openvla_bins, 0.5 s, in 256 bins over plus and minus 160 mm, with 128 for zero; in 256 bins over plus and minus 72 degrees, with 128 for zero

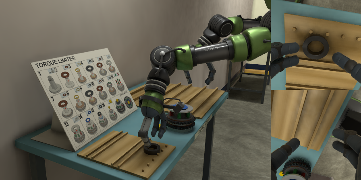R 266 -40 1084, 0 96 28, 100 2 -6, 55, tips 0 -36 145, 12 36 147, -12 36 146. L 50 150 754, 0 96 28, -45 25 -86, 50, tips 0 34 131, 12 -32 131, -12 -33 132. Base. Camera 392, 0 -96 -28

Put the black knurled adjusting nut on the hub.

128 128 128 128 128 128 111 128 128 128 128 128 128 128 128 128 127 146 134 128 127 129 105 128 129 129 128 127 130 128 127 129 128 128 128
